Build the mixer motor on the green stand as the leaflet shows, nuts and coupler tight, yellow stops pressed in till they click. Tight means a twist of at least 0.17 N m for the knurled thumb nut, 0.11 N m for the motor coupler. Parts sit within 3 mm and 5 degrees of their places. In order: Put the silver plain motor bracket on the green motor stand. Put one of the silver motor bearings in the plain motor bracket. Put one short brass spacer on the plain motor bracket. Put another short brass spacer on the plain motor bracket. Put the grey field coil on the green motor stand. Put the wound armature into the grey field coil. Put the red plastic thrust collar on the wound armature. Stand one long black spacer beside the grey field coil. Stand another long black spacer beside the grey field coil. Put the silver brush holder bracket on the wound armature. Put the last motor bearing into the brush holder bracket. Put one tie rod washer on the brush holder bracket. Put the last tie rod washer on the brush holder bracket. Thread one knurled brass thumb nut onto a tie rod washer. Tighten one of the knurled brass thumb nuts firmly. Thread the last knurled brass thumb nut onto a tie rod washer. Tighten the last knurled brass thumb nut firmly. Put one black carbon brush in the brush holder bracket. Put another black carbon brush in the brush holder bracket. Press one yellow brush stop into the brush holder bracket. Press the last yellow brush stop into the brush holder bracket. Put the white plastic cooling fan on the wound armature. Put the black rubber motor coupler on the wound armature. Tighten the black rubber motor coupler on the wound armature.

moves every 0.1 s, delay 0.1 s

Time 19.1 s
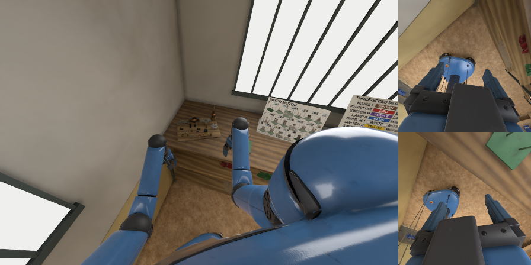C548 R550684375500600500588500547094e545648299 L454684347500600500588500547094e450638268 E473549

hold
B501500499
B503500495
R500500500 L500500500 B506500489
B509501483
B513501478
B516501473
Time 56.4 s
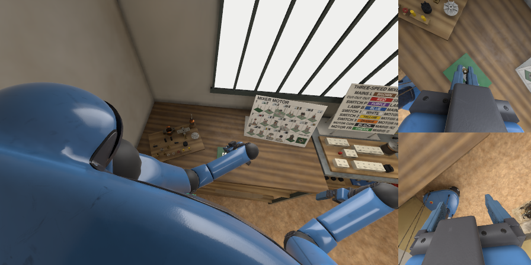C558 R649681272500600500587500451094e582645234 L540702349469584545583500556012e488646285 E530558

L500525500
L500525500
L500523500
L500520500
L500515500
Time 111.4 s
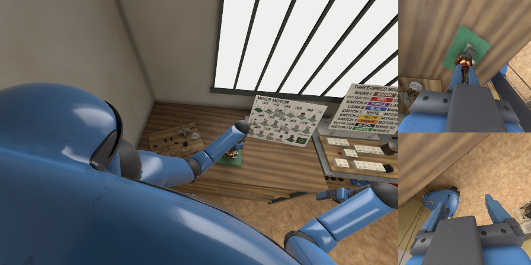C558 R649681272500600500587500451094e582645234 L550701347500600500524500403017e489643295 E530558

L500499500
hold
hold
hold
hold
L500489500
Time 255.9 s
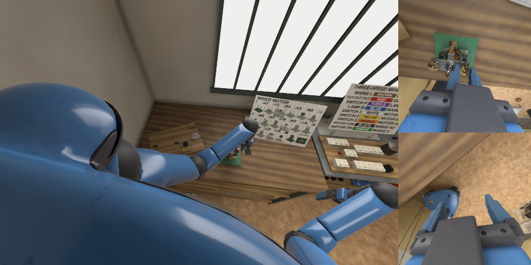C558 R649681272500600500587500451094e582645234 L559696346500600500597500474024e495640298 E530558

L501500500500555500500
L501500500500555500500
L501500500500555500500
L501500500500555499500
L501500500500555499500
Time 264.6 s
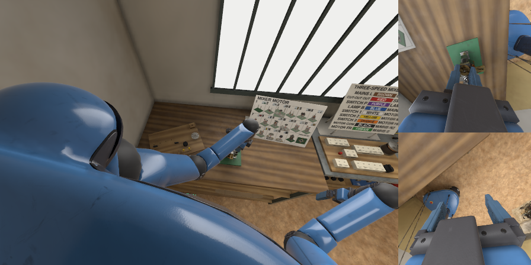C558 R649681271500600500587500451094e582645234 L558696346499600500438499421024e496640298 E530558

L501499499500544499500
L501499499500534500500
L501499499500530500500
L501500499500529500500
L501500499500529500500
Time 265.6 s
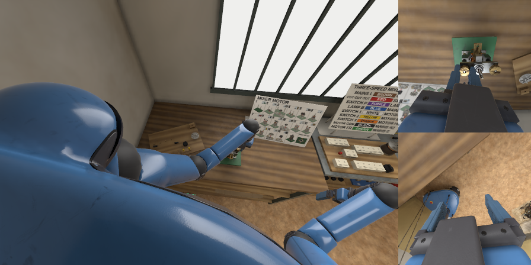C558 R649681272500600500587500451094e582645234 L559696346499600500406499534023e496640298 E530558

hold
hold
L500500500500500500515
L500500500500500500506
hold
hold
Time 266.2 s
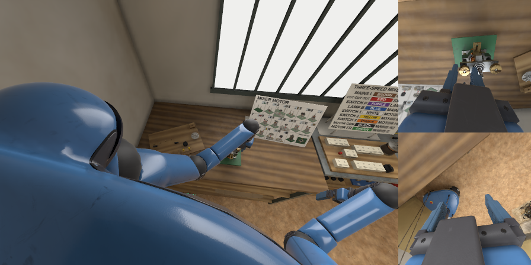C558 R649681272500600500587500451094e582645234 L559696346500600500406500535037e495640298 E530558

hold
hold
L500499499500490500500
L500499499500473500500
L500500500500459500500
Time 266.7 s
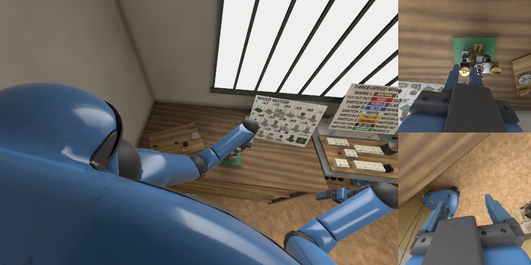C558 R649681272500600500587500451094e582645234 L559696346500600500403500524028e495640297 E530558

L500500500500451500500
L500500500500447500500
L500500500500445500500
L500499500500445500500
L500499500500445500500
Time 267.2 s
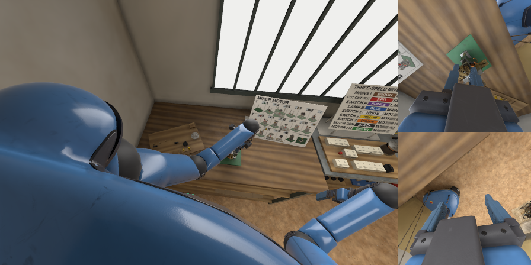C558 R649681272500600500587500451094e582645234 L559696346500600500432500427028e496640298 E530558

L500500500500445499500
L500500500500445499500
L499500499500446500500
L499499499500446500500
L500499500500445500500
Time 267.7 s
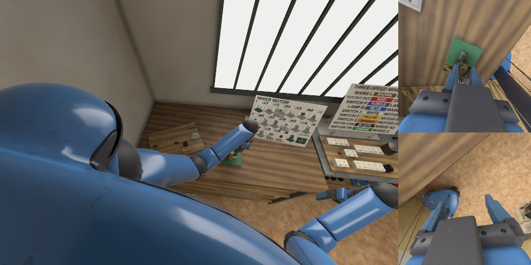C558 R649681272500600500587500451094e582645234 L559696346500600500519500402028e495640297 E530558

L500500500499445500500
L500500500499448500500
L500500500500453500500
L500499500500466500500
L500500500500485500500
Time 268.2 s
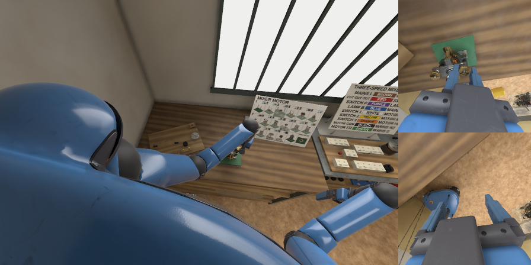C558 R649681272500600500587500451094e582645234 L559696346500600500591500458028e495640298 E530558

L500500500
L500500499500500500500
L500499499500500500472
hold
hold
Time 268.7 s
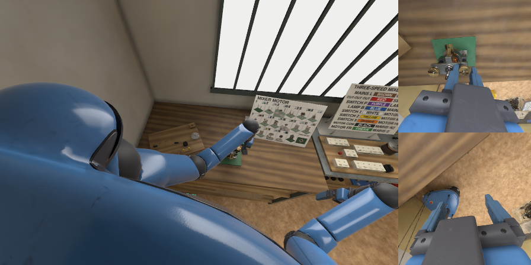C558 R649681272500600500587500451094e582645234 L559696346500600500594500465028e495640298 E530558

L501500500
hold
hold
L500500500500510500500
L500500500500529500500
L501500500500539500500
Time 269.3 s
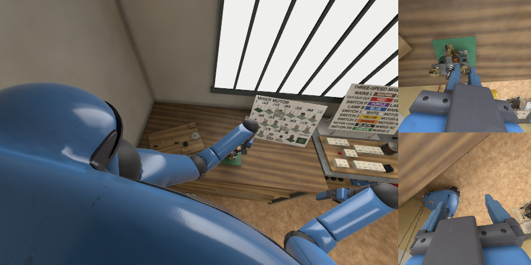C558 R649681272500600500587500451094e582645234 L559696346500600500592500460022e495640298 E530558

L501500500500536500500
L500500499500531500500
L500500499500530499500
L500500500500530500500
L501500500500530500500
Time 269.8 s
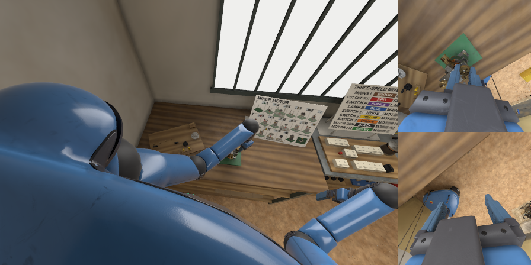C558 R649681272500600500587500451094e582645234 L559696346500600500551500414024e495640297 E530558

L500500499500530500500
L500500499500529500500
L500500499500522500500
L500500499500511500500
hold
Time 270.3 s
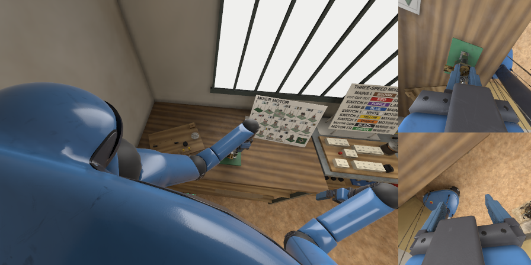C558 R649681272500600500587500451094e582645234 L559696346500600500501500400022e495640297 E530558

hold
hold
L500500500500502500500
L500500500500511500500
L500500500500521500500
L500500500500526500500
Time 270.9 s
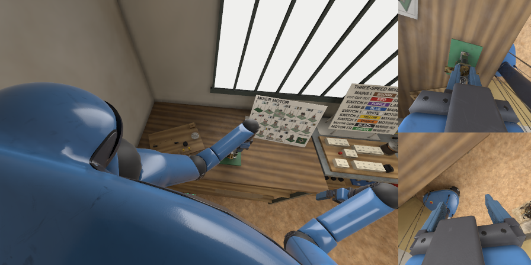C558 R649681272500600500587500451094e582645234 L559696346500600500493500400022e495640298 E530558

L500500500500527500500
L500500500500527500500
L500500500500527500500
L499500500500526500500
L499500500500524500500
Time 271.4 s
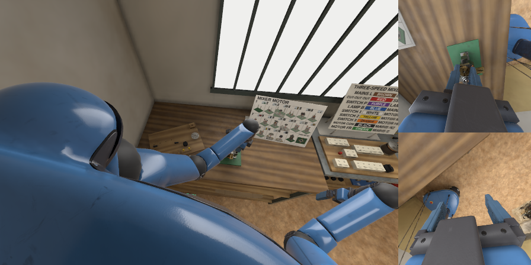C558 R649681272500600500587500451094e582645234 L559696346500600500446500416024e495640298 E530558

L500500500500515500500
hold
hold
L500500500500500500515
L500500500500500500506
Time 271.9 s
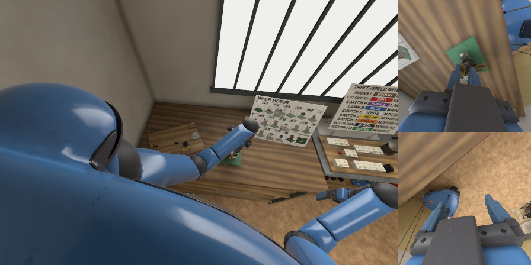C558 R649681272500600500587500451094e582645234 L559696346500600500429500430022e495640298 E530558

hold
hold
hold
hold
hold
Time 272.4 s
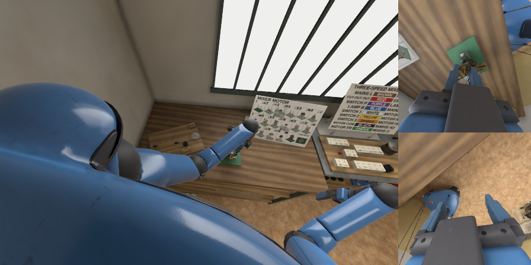C558 R649681272500600500587500451094e582645234 L559696346500600500429500430028e495640298 E530558

hold
L500499500500500500472
hold
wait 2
L500499500500506500500
L500499500500517500500
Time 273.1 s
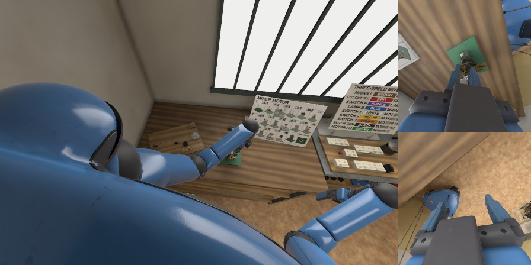C558 R649681272500600500587500451094e582645234 L559696346500600500428500431022e495640298 E530558

L500499500500520500500
L500499500500512500500
hold
hold
hold
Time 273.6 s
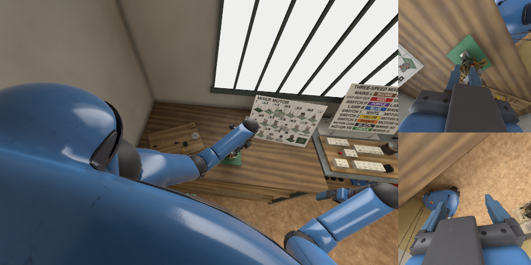C558 R649681272500600500587500451094e582645234 L559696346500600500416499446023e495640298 E530558

hold
hold
L500499499
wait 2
L500499499500512500500
L500499499500522500500
L500499500500517500500
L500499500
hold
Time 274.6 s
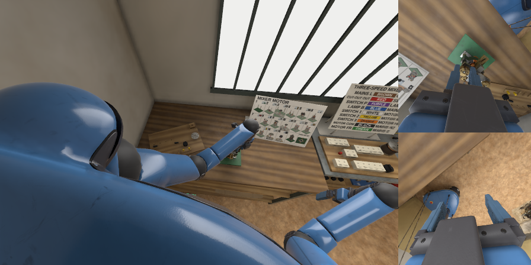C558 R649681272500600500587500451094e582645234 L559696346500600500407499464024e495640298 E530558

hold
L500499500500512500500
L500499500500522500500
L500499500500516500500
hold
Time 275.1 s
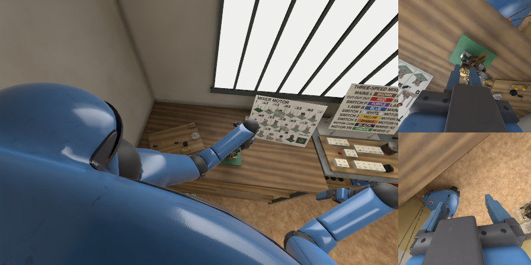C558 R649681272500600500587500451094e582645234 L559696346499600500402499480024e496640298 E530558

L500499500501501499500
hold
L500499500500500500500
hold
hold
L500499500500511500500
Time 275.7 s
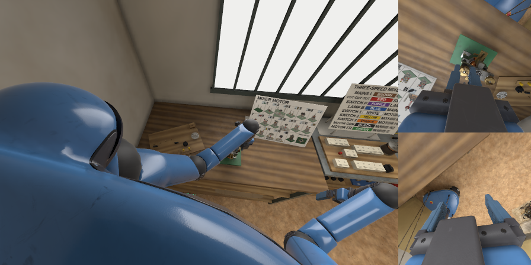C558 R649681272500600500587500451094e582645234 L559696346500600500401500486023e495640297 E530558

L500499500500521500500
L500500500500516500500
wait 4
L500500500500501500514
L500500500500501500506
hold
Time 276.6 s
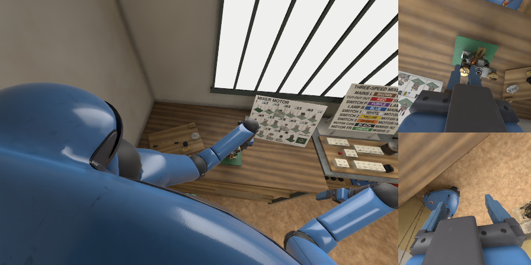C558 R649681272500600500587500451094e582645234 L559696346500600500400500506022e495640298 E530558

hold
hold
hold
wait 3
L501493509
L501487518500499500500
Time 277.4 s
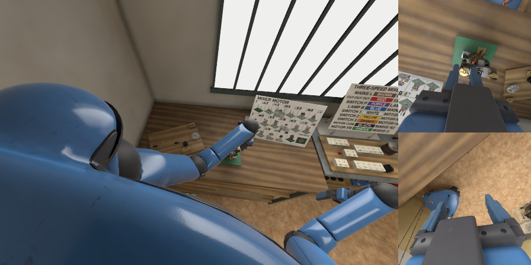C558 R649681272500600500587500451094e582645234 L559696346500600500400500507028e495640298 E530558

L497483523500496500500
L490484523500492500503
L476489517500487500500
L463494510500484500500
L455500503500482500500
